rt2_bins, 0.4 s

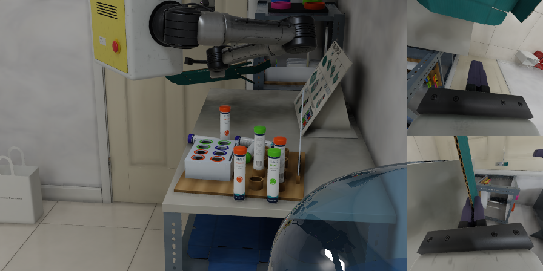R 380 127 1054, 47 79 -39, 12 38 92, 2. L 484 386 1180, -1 1 -100, -80 60 1, 0. Base. Camera -743 -1606 1528, 49 80 -34, 85 -53 0

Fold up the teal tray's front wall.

0 133 131 134 116 146 74 254 128 128 128 128 128 128 255 128 128 128
